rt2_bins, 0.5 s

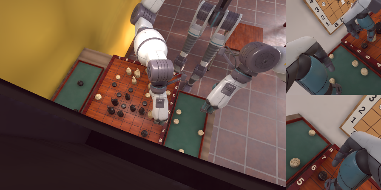R 715 6 94, 0 0 -100, 88 48 0, 21, tips 22 29 154, 23 87 155, 8 54 91. L 581 160 175, 0 0 -100, -100 5 0, 21, tips 21 -29 154, 22 -87 155, 9 -54 93. Base. Camera 890 30 754, -31 -21 -93, -53 85 -1

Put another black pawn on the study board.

0 128 55 172 128 128 128 209 128 128 128 128 128 128 128 128 129 128 128 128 128 128 128 210 128 128 128 128 128 128 128 128 128 128 128 128
